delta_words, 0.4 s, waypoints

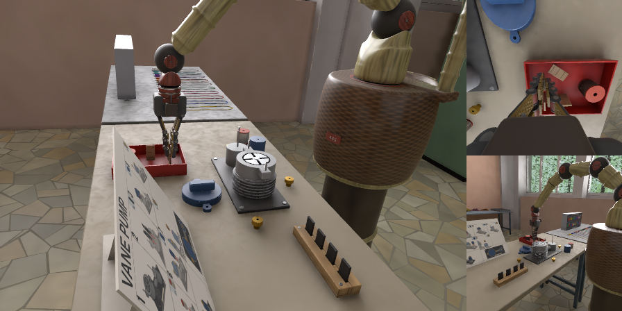R -165 447 949, 0 100 0, -96 0 -29, 4. Base. Camera 515, 3 43 90, 100 -7 0

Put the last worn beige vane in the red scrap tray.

R down 4 tipaway 0 close 4 B500500500
